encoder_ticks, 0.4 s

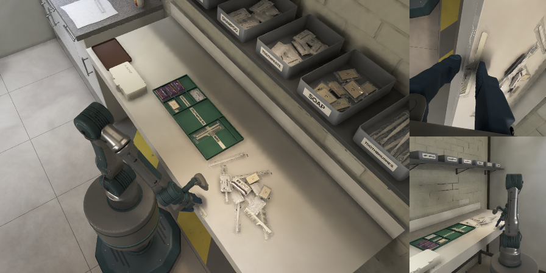R joints 67 -6 139 44 42 -9, 277 -275 10, 51 0 -86, 86 1 51, 34. Torso joints 18. Base. Camera -61 -843 1422, 32 49 -81, 84 -55 0
2805,1983,3629,2551,2531,1942,34,18,0,0,2048

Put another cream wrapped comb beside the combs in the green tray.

2806,1982,3630,2544,2530,1946,21,18,0,0,2048
